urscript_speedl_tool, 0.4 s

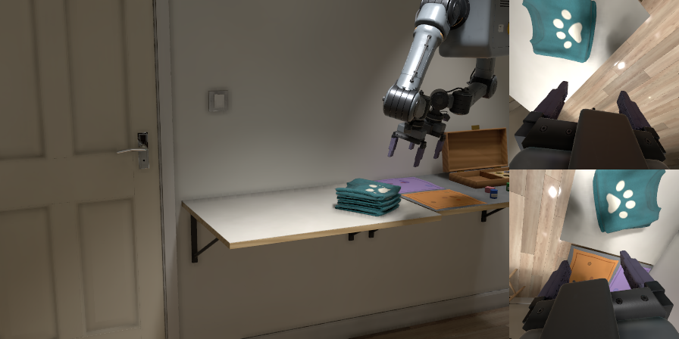R 651 484 2532, -19 97 15, -78 -24 58, 94. L 541 484 2385, -20 97 15, 78 25 -58, 94. Base. Camera 726, 0 21 98, 100 1 0

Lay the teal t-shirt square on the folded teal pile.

halt
